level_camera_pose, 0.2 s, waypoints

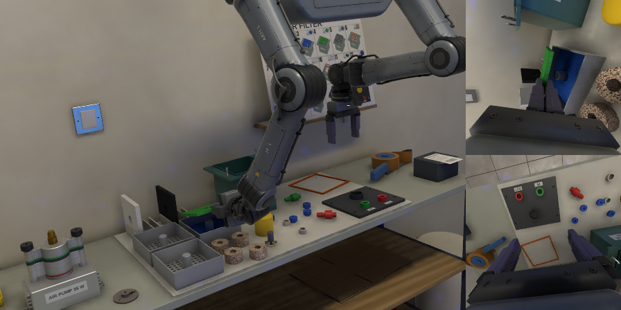R 330 413 1569, 0 100 0, -86 0 -52, 94. L -96 537 1338, -50 30 81, 15 95 -26, 8. Base. Camera 651, -3 27 96, 100 9 0
R583603642500600500414500448094 L476634584450530581515595474008 B500500500

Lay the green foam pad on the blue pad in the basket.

L476635584450530581515595475008
